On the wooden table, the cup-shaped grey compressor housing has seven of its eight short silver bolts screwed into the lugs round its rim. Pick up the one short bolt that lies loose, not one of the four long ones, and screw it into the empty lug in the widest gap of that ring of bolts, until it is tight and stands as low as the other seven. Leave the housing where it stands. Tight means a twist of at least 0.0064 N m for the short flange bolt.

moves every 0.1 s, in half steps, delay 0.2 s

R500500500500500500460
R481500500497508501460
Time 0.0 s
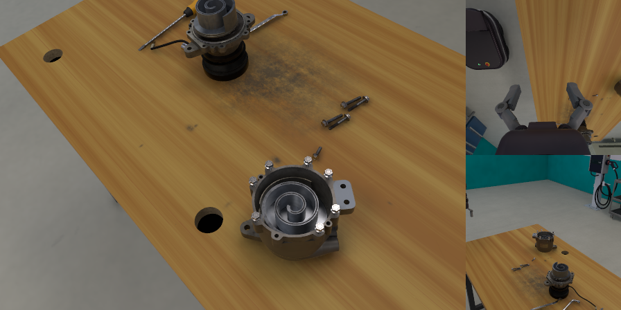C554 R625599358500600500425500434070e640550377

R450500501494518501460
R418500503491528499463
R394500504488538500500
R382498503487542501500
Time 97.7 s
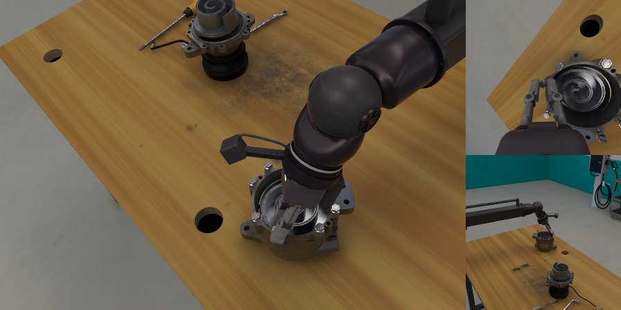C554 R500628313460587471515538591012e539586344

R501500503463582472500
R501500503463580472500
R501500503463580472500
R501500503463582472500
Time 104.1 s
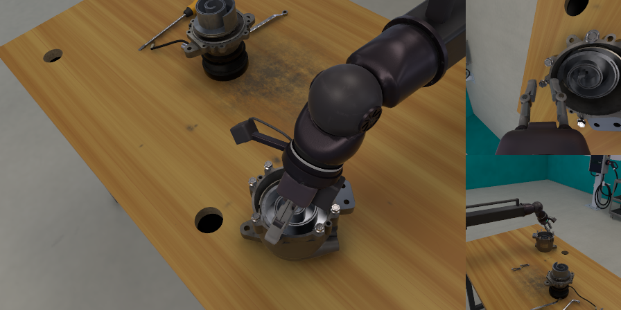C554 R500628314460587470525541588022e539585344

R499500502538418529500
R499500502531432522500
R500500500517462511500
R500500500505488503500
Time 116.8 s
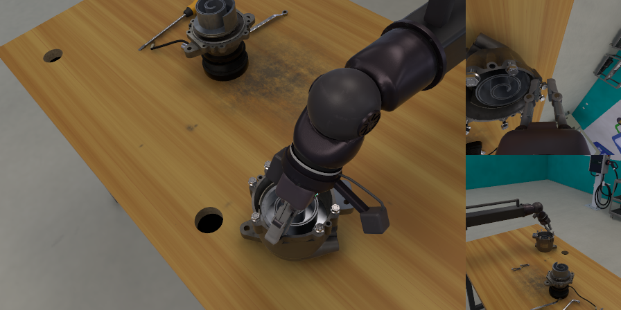C554 R500629313461587470437451440012e539586344

R502500504463582472500
R502500504463582472500
R502500504463580472500
R502500504463580472500
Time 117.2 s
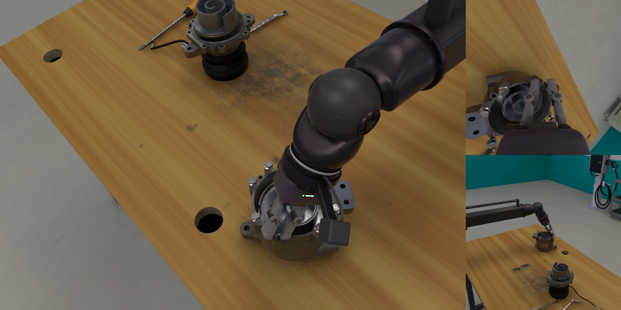C554 R500629313460587470409459504012e539586344

R502500504463582472500
R502500504465578473500
R502500501477550483500
R502500501492518495510
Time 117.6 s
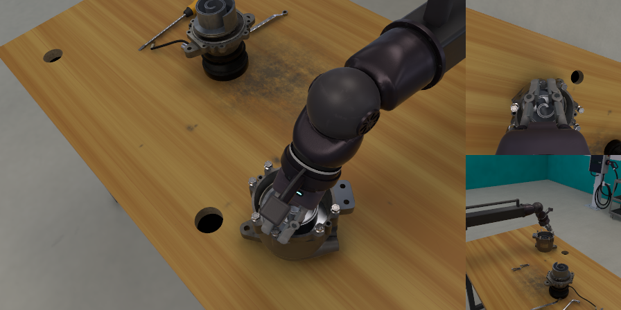C554 R500629314460587470427490567012e539586344

R502500501498502499500
hold
hold
R500500500502496501500
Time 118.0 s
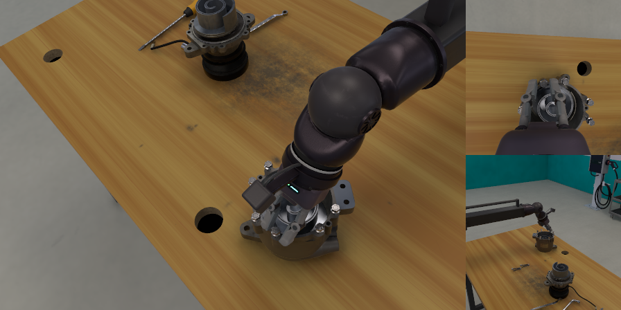C554 R500629314460587470429492570022e539586344

R500500500514470511500
R500500500529436521500
R500500500535420527500
R499500502537418528500
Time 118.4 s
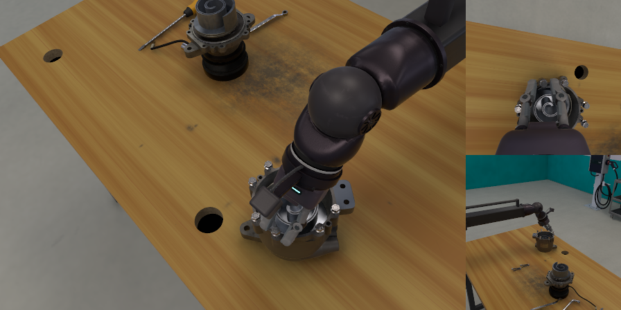C554 R500629314460587471416478549022e539586344

R499500502537418528500
R500500500537418528500
R500500500538416529500
R500500500538418529500
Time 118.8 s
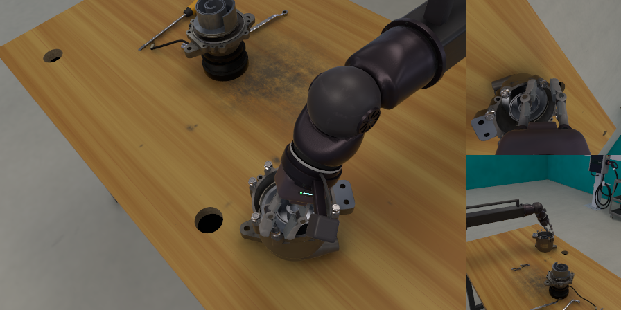C554 R500629314460587470412454484022e539586345

R500500500537418528500
R500500500538418526500
R499500502540418527500
R500500500538416529500
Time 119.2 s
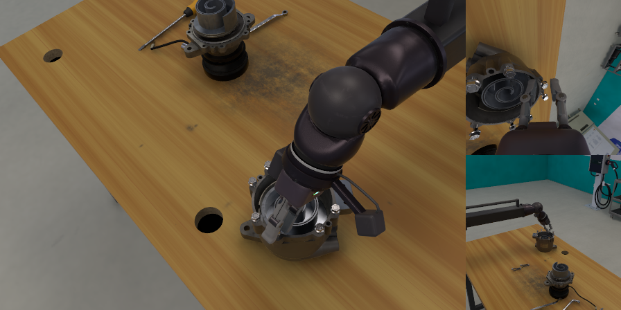C554 R500629314460587470452453426022e539586344

R500500500537416528500
R500500500537418528500
R500500500537418528500
R500500500537418528500
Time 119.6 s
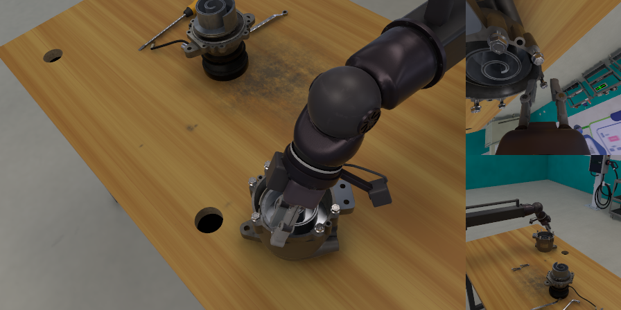C554 R500629314460587470517475405022e539586344

R499500502540418527500
R499500502540418527500
R500500500537418528500
R500500500537416528500
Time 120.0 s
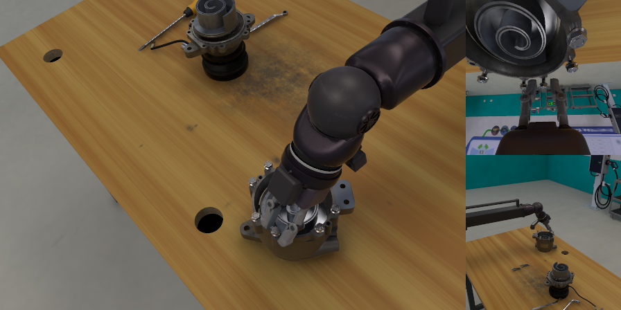C554 R500629314460587471572510431022e539586344

R500500500537416528500
R500500500537418528500
R500500500538418529500
R500500500538418529500
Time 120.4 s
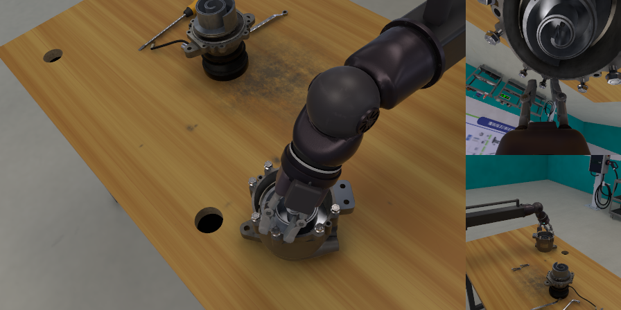C554 R500629314461587470592539492022e539586345

R500500500537418528500
R500500500537418528500
R500500500537418528500
R500500500538418529500
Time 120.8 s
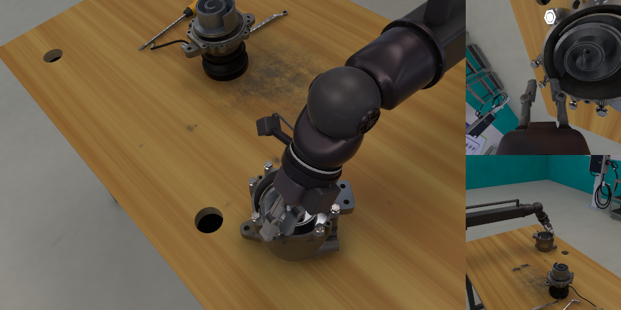C554 R500629314460587470566550557022e539586344

R499500502538418529500
R500500500538418526500
R500500500538418526500
R500500500537418528500
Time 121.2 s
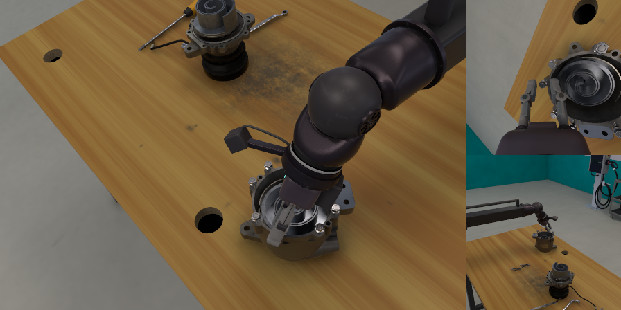C554 R500629314460587471507535593022e539586344

R502498501535420527500
R502500501523448517500
R499500502
R497500501502498501500
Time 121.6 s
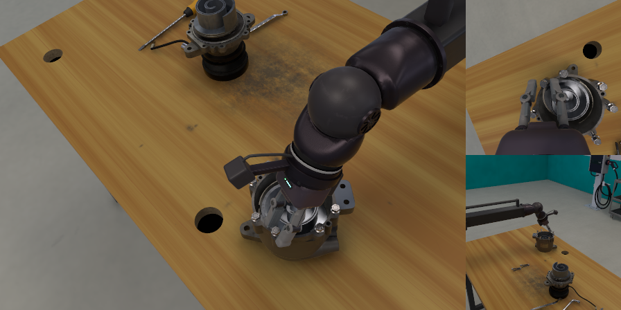C554 R500629314461587470453509588022e539586344

hold
R500500500500500500488
hold
hold
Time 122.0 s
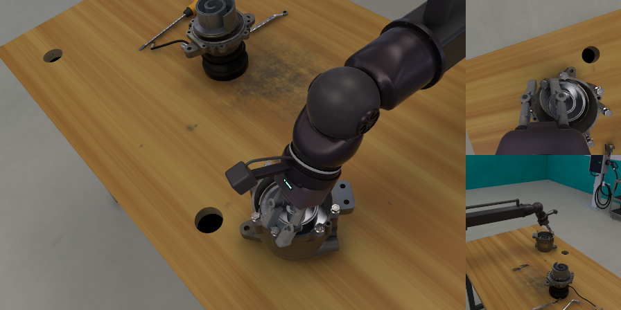C554 R500629314460587471452508587020e539586344

hold
R500500500498504499500
R500500500485530490497
R500500500471562479500
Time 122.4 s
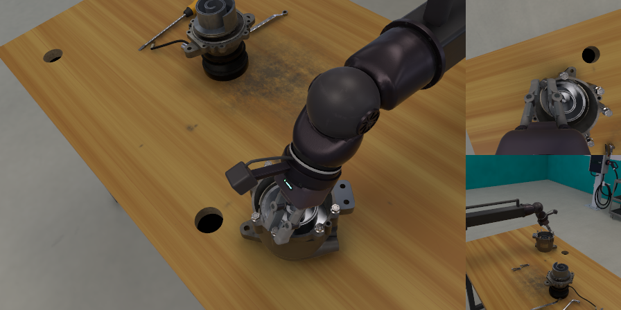C554 R500629314460587471453508588012e539586344

R500498500465578473500
R500498500463582472500
R501498503462582474500
R501500503462580474500
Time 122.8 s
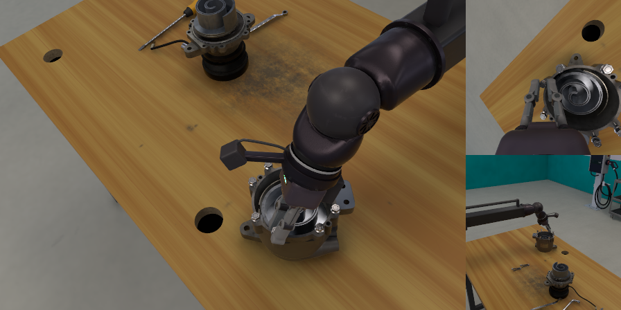C554 R500629314461587471507535593012e539586344

R499500502463580472500
R501500503463582472500
R501500503463582472500
R501500503463580472500
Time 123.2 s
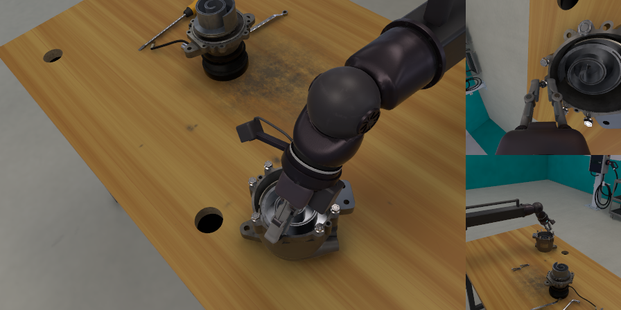C554 R500629313460587470565550558012e539586344

R501500503463582472500
R501500503463582472500
R501500503463580472500
R501500503463580472500
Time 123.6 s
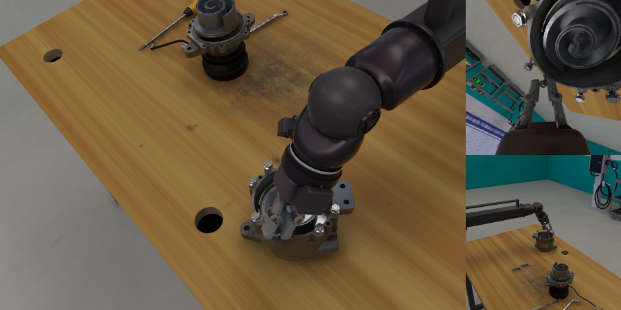C554 R500629313460587470591540494012e539586344

R501500503463582472500
R501500503463582472500
R502500501463580472500
R502500501463580472500
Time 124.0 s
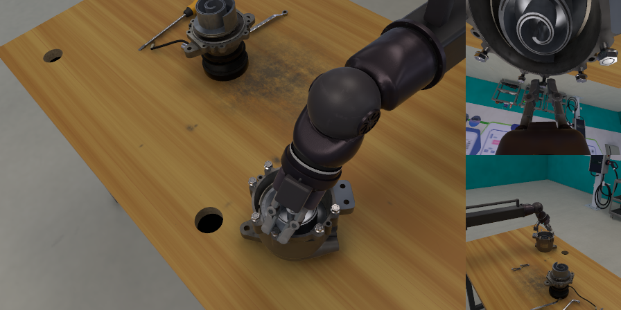C554 R500629314460587470574511433012e539586344

R502500501463582472500
R502498501463582472500
R502498501462580474500
R502498501462580474500
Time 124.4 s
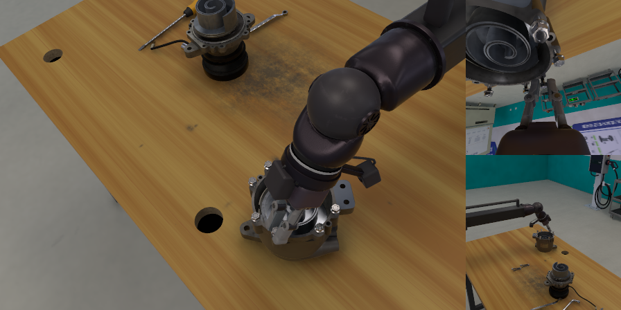C554 R500629314460587471520478405012e539586344

R502500501462580471500
R502500501463580472500
R501500503463582472500
R501500503462582474500
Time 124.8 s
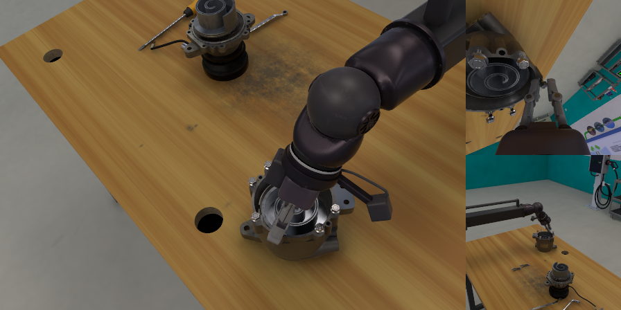C554 R500629313460587470458454422012e539586344

R501500503462582474500
R501500503463580472500
R501498503463580472500
R501498503463580472500
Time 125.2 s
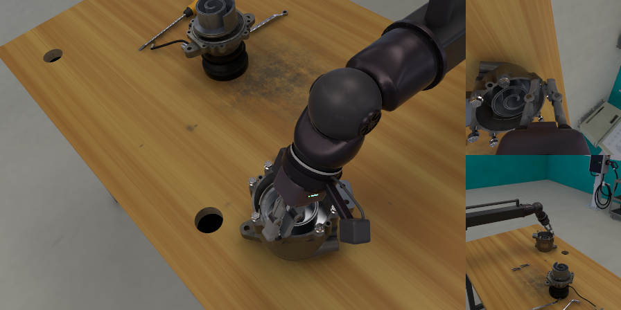C554 R500629313460587470415453477012e539586344

R501498503463582472500
R502500504463582472500
R501500503463582472500
R501500503467568477500
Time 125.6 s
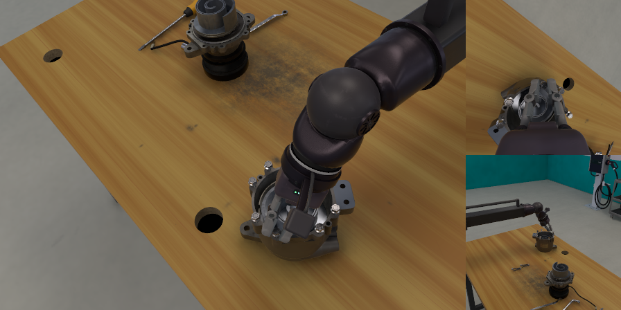C554 R500629313460587470413474542012e539586344

R502500501483536489500
R502500501495510497510
hold
hold
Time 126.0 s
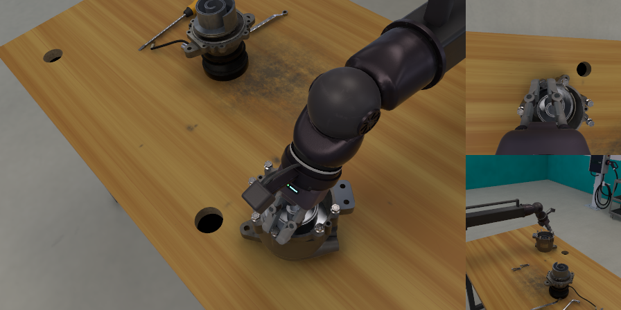C554 R500629314460587470429492570012e539586344

hold
R500500500507488504500
R500500500521456516500
R500498500533428523500
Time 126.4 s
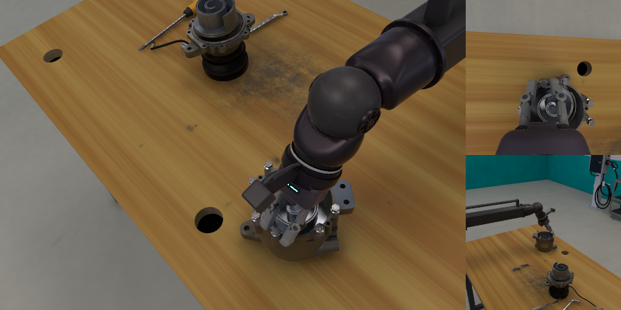C554 R500629314460587470427489567022e539586344

R499498502538418526500
R499500502537418528500
R500500500537418528500
R500500500538418529500
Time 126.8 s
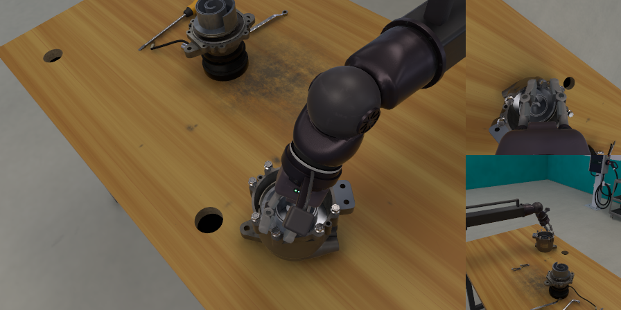C554 R500629314460587470408462511022e539586344

R500498500540416527500
R500500500538416526500
R500500500537418528500
R500500500537418528500
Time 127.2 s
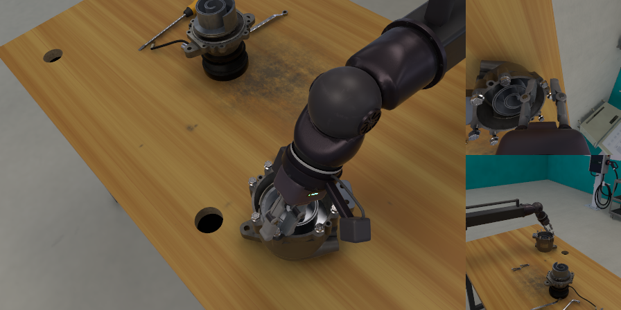C554 R500629314461587470432451445022e539586344

R500498500538418529500
R499500502540418527500
R500500500538418526500
R500500500538418526500
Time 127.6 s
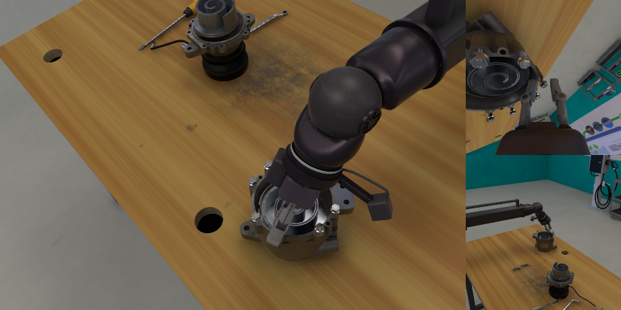C554 R500629314460587471490464407022e539586344

R500498500537418528500
R500498500537416528500
R499500502538416526500
R499500502540418527500
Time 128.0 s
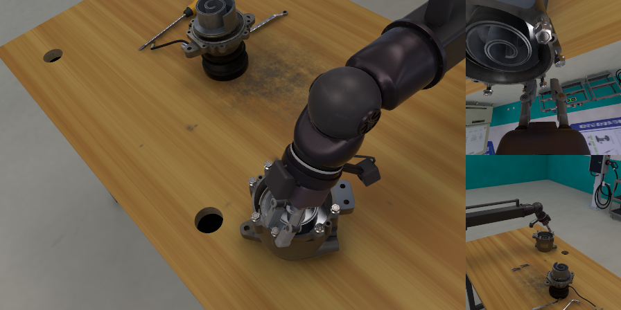C554 R500629314460587470553495415022e539586344

R500500500538418529500
R501498498537418528500
R500498500537418528500
R500500500537418528500
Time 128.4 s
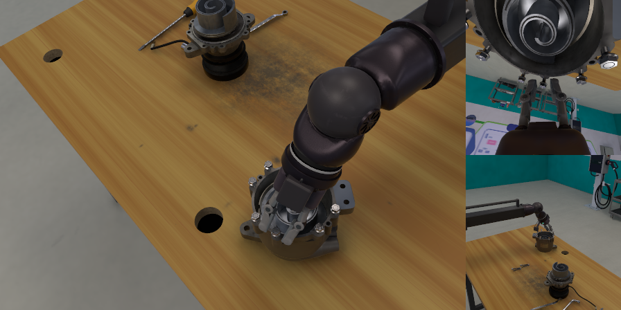C554 R500629314460587470589529465022e539586344

R500500500540418527500
R500500500540416527500
R500500500537416528500
R499498502537418528500
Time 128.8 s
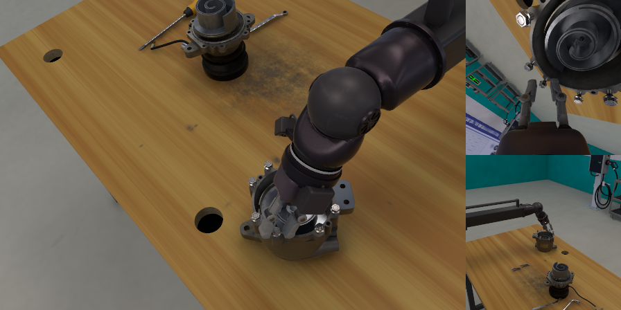C554 R500629314460587471581548533022e539586344

R499498502537418528500
R500500500537418528500
R500500500538418529500
R500500500538418529500
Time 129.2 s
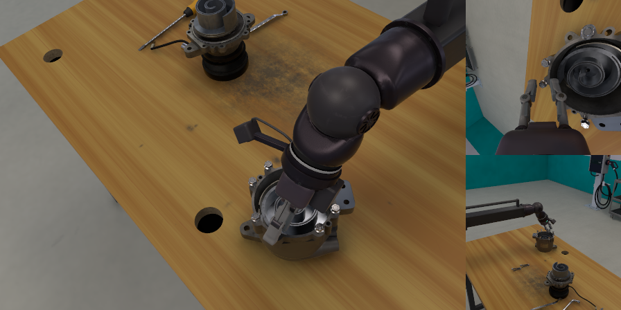C554 R500629314460587470533544584022e539586344

R500500500538418526500
R500500500538418526500
R500498500532430525500
R502498501518462513500
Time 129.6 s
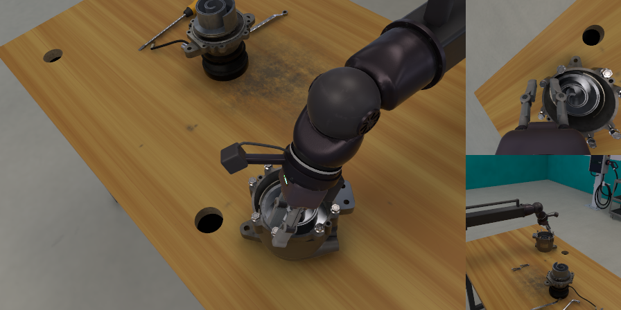C554 R500629314460587471468517593022e539586344

hold
hold
R500500500500500500488
hold
hold
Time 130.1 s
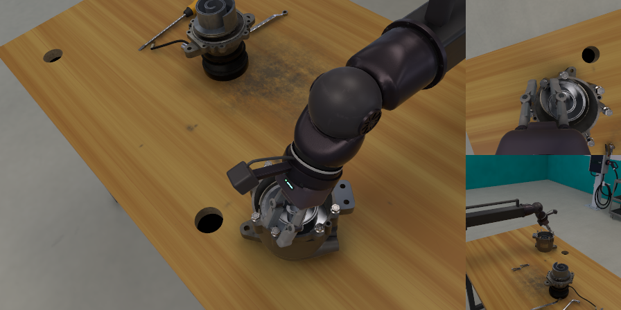C554 R500629314460587471452508588022e539586344

hold
R500500500498502499500
R500500500488528490500
R500500500472560480497
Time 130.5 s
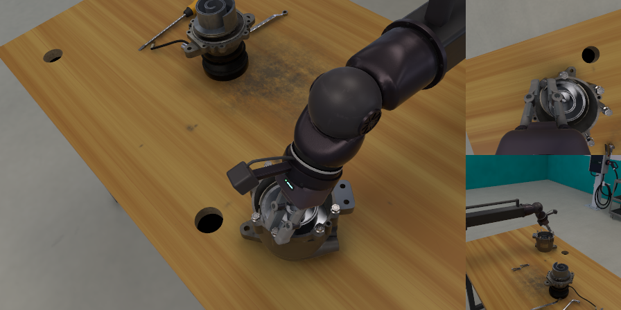C554 R500629314460587471452508588012e539586344

R500498500464578475500
R499498502462580474500
R499498502463580472500
R499500502463582472500
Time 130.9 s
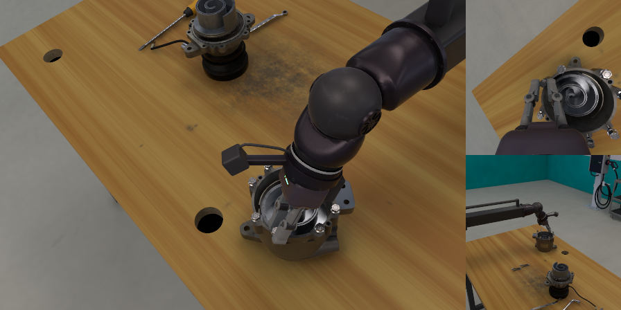C554 R500629314460587471497531595012e539586344

R499500502462582474500
R499500502462582474500
R499500502463580472500
R499500502463580472500
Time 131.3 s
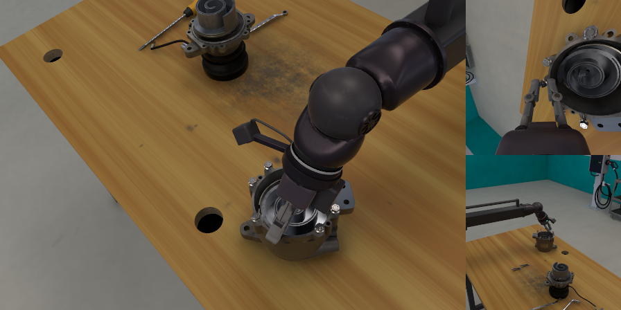C554 R500629313460587470558549565012e539586344

R501500503463582472500
R501500503463582472500
R501500503463580472500
R501500503463580472500
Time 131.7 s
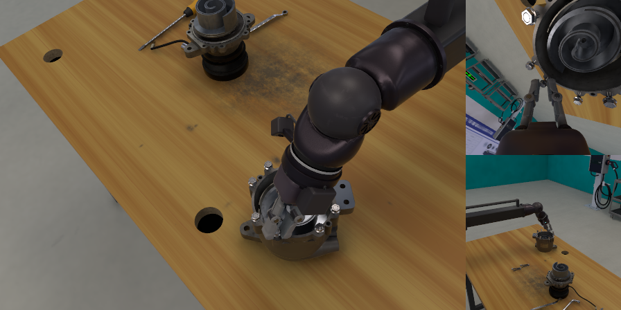C554 R500629313460587470590543504012e539586344

R501500503463582472500
R501500503463582472500
R502498501463580472500
R502498501463580472500
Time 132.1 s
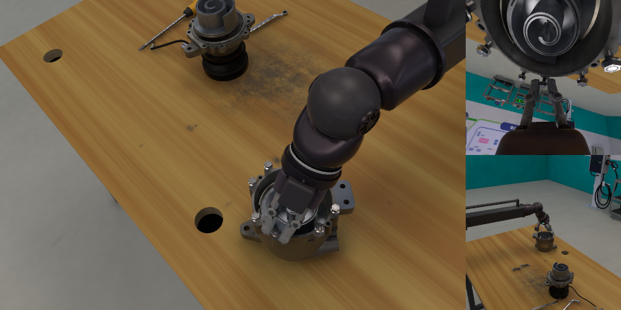C554 R500629314460587471579516441012e539586344

R502498501462582474500
R502500501462582474500
R502500501462580474500
R500500500463580472500
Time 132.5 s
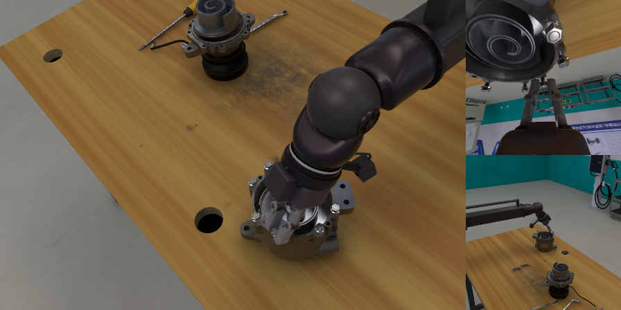C554 R500629314460587471530482406012e539586344

R500498500462582471500
R499498502463582472500
R499498502463580472500
R499500502462580474500
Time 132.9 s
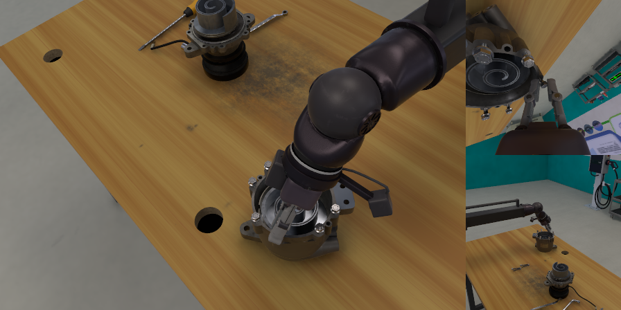C554 R500629314460587471466456417012e539586344

R499500502462582474500
R501500503463580472500
R501498503463580472500
R501498503463582472500
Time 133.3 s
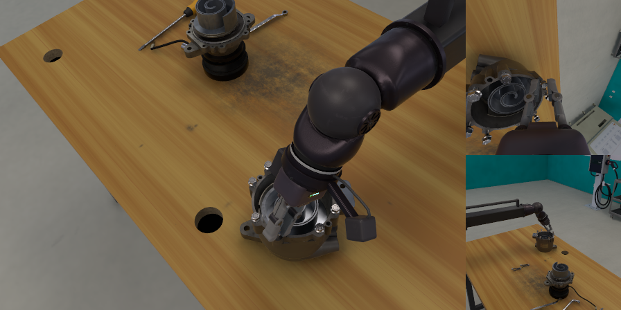C554 R500629314460587470419451467012e539586344

R501498503463582472500
R502500501462582474500
R502500501462580474500
R502500501468570475500
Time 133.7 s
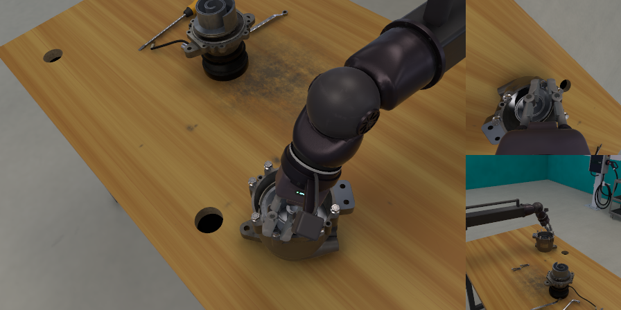C554 R500629314460587470410471533012e539586344

R500498500482540487500
R500498500493514496510
R500498500498502499500
hold
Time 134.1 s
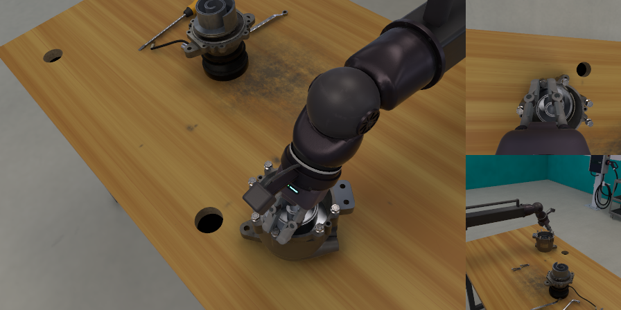C554 R500629314460587471429491570012e539586344

hold
R500500500505490503500
R502500501519458515500
R500500500532430525500
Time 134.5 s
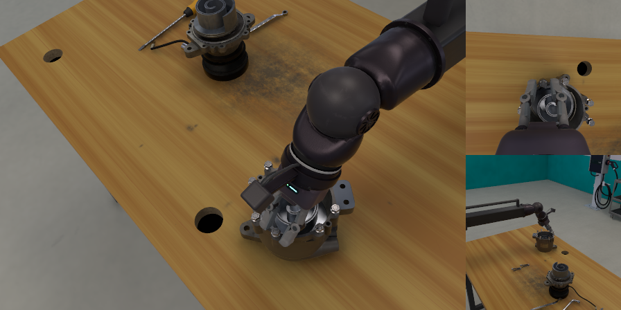C554 R500629314460587470429491570022e539586344

R500500500535420527500
R500500500537418528500
R499500502537418528500
R500500500537418528500
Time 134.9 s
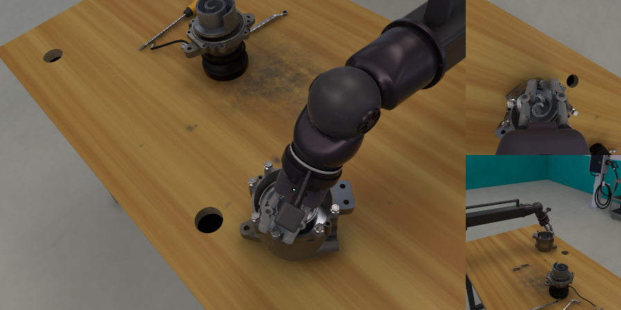C554 R500629314460587470409466522022e539586344

R500500500537418528500
R500500500537418528500
R500500500536424525500
R499500502531434522500
